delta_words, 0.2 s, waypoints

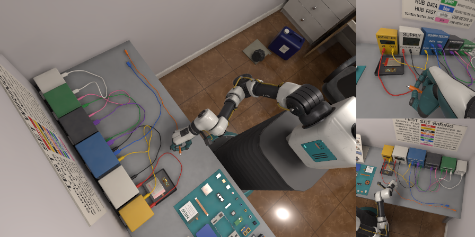R 202 1048 173, 6 90 -42, -99 1 -14, 0, tips 18 35 106, 19 55 107, 7 45 62, -10 43 56, -22 41 51. Base. Camera 1118, 18 94 30, 98 -18 0

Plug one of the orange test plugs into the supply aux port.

R left 31 up 3 near 2 tipaway 1 cw 10 close 1t501509496i501492496m500500500r500500500l501499500 B500500500
